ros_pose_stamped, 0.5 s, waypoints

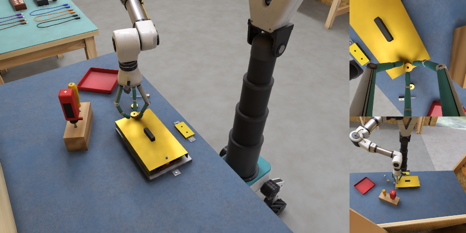R 492 -169 70, 0 1 -100, 39 -92 -1, 32, tips 0 -23 199, 20 12 199, -19 11 199. Base. Camera 884 592 808, -45 -59 -67, -79 61 0
pose: {position: {x: 0.4921, y: -0.1690, z: 0.0699}, orientation: {x: -0.980, y: -0.201, z: -0.002, w: 0.003}}
gripper: {position: 0.0324}
thumb: {thumb_x: 0.0000, thumb_y: -0.0227, thumb_z: 0.1989}
index: {index_x: 0.0196, index_y: 0.0115, index_z: 0.1994}
middle: {middle_x: -0.0194, middle_y: 0.0112, middle_z: 0.1992}
base: {forward: 0.0000, left: 0.0000, turn_left: 0.000}

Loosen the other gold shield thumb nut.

pose: {position: {x: 0.4922, y: -0.1691, z: 0.0699}, orientation: {x: -0.957, y: -0.290, z: -0.003, w: 0.002}}
gripper: {position: 0.0233}
thumb: {thumb_x: 0.0000, thumb_y: -0.0173, thumb_z: 0.1999}
index: {index_x: 0.0155, index_y: 0.0094, index_z: 0.1996}
middle: {middle_x: -0.0181, middle_y: 0.0099, middle_z: 0.1993}
base: {forward: 0.0000, left: -0.0001, turn_left: 0.000}
